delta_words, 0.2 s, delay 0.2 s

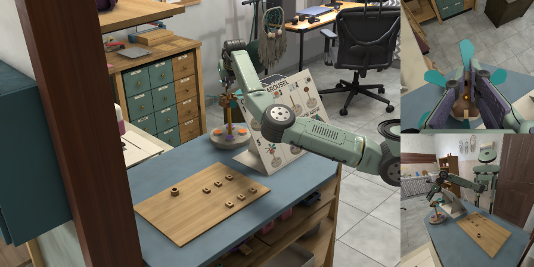R 59 637 1650, -13 76 64, 98 0 20, 7. Base. Camera 883, -3 46 89, 100 7 0

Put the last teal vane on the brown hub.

R down 3 near 2 close 7 B500500500
